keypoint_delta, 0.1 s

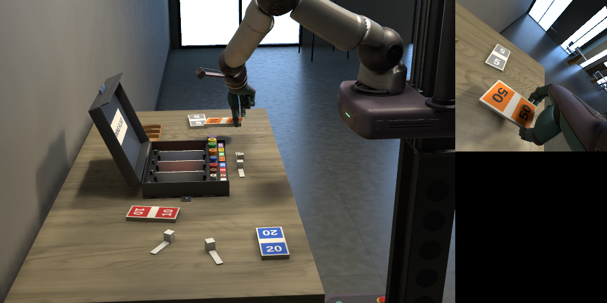R 24 600 1773, 6 100 -1, 18 0 98, 52, tips 15 13 124, 24 80 125, 6 80 125, -10 42 56, -22 41 51. Base. Camera 671, -1 37 93, 100 1 0

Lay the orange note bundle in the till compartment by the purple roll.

R436465448538496512522496484t502530494i499486498m500485496r500502499l500501499 B500500500
